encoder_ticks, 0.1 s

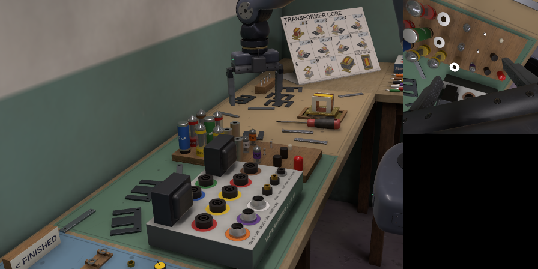R joints 12 32 88 1 60 42, 496 -87 979, 1 1 -100, -81 -59 -1, 110. Torso joints 516. Base. Camera 91 951 1329, 45 -82 -37, -89 -46 -7
2181,2411,3050,2057,2728,2522,110,516,0,0,2048

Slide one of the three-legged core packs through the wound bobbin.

2244,2484,2949,2051,2752,2536,110,516,0,0,2048
